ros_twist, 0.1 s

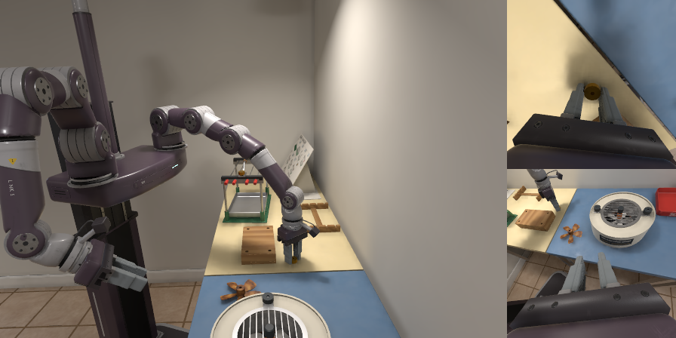R 330 -360 218, 58 50 -64, 65 -76 0, 26. L 567 94 18, 0 0 -100, -58 -82 0, 30. Base. Camera 774 -791 631, -34 89 -30, 94 34 -5

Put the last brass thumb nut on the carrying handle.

right_twist: {linear: {x: 0.000, y: 0.000, z: 0.000}, angular: {x: 0.00, y: 0.00, z: 0.00}}
right_gripper: {position: 0.026}
left_twist: {linear: {x: 0.000, y: 0.000, z: 0.000}, angular: {x: 0.02, y: 0.02, z: 0.00}}
left_gripper: {position: 0.000}
cmd_vel: {linear: {x: 0.000, y: 0.000}, angular: {z: 0.00}}
